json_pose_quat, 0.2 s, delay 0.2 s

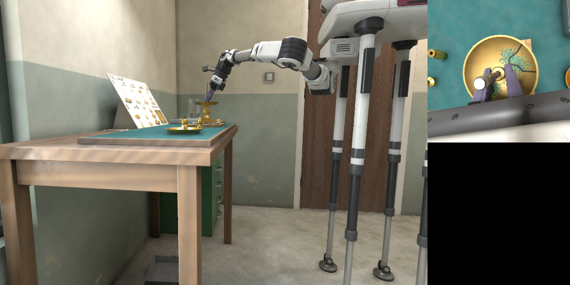R 776 91 943, 47 9 -88, 18 -98 0, 21. Base. Camera 478 1279 894, 21 -97 -12, -98 -22 0
{"arm": {"position": [0.776, 0.091, 0.943], "rotation": [0.024, -0.966, -0.088, -0.243], "gripper": 0.021}, "base": [0.000, 0.000, 0.000]}

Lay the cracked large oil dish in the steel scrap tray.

{"arm": {"position": [0.775, 0.091, 0.985], "gripper": 0.012}}
